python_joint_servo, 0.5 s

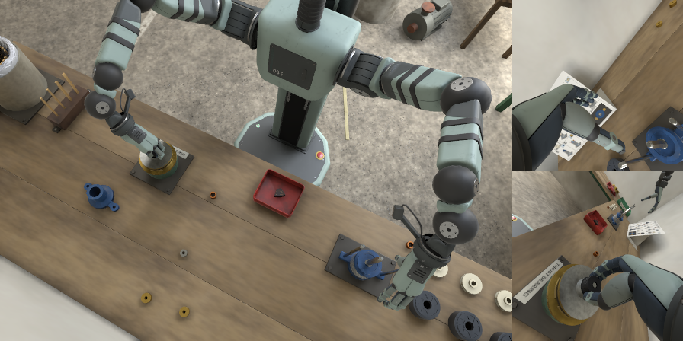R joints 136 39 27 84 17 -60 -107, 520 -241 111, -1 1 -100, 5 100 1, 23, tips 10 21 104, 20 56 105, 6 58 106, -8 36 48. L joints 152 43 24 68 50 -33 -64, 566 449 244, -1 1 -100, -100 0 1, 81, tips 13 10 103, 18 -89 104, 3 -89 105, -11 -90 102. Torso joints 657. Base. Camera 765 198 994, -35 -16 -92, -47 88 3
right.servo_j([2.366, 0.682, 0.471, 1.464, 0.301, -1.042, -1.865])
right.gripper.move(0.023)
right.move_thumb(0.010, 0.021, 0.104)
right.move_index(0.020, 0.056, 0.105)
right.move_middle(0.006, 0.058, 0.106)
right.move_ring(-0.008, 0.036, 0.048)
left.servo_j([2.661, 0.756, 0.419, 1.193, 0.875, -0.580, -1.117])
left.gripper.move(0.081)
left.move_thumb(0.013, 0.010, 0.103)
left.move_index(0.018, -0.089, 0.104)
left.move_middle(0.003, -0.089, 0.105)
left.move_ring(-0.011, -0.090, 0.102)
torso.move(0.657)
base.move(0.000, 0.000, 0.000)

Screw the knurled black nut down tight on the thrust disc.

right.servo_j([2.484, 0.847, 0.543, 1.728, 0.458, -0.583, -1.479])
right.gripper.move(0.010)
right.move_thumb(0.016, 0.026, 0.103)
right.move_index(0.019, 0.053, 0.105)
right.move_middle(0.005, 0.052, 0.104)
left.servo_j([2.663, 0.755, 0.419, 1.194, 0.877, -0.579, -1.117])
